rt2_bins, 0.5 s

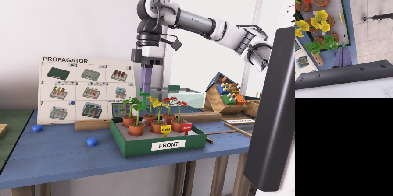R 507 265 204, 0 0 -100, -97 -23 0, 2. Base. Camera -63 356 301, 96 -17 -21, -16 -98 8

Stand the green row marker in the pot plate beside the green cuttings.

0 126 127 74 128 128 128 255 128 128 128
